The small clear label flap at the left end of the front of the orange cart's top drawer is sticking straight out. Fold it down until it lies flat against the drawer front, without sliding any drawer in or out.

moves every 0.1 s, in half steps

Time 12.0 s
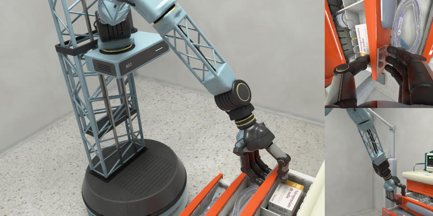C531 R570674429539585463439553559039t500467675i530529677m500530677r470530677e472527477

R500482500t500492501i500509501m500509501r500509501
R499464502t500489501i500512501m500511501r500512501
R497446503t500488500i500512500m500512500r500512500
R491426507t500487500i500512500m500512500r500512500
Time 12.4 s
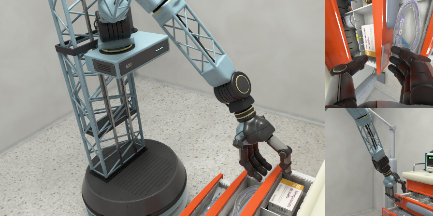C531 R570666429539584463439554559062t500456676i530542678m500542678r470542678e473521481

R484414516t500489500i500510500m500510500r500510500
R476410526499500502500m500507500
R467414535
R458428541
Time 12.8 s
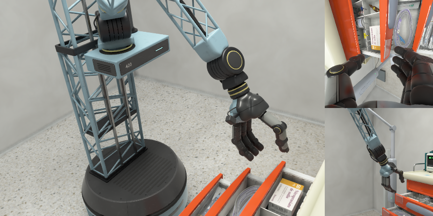C531 R565650434539584463439554558078t500448676i530550678m500550678r470550678e471504494

R455440544
R462458538
R471474530
R481490517
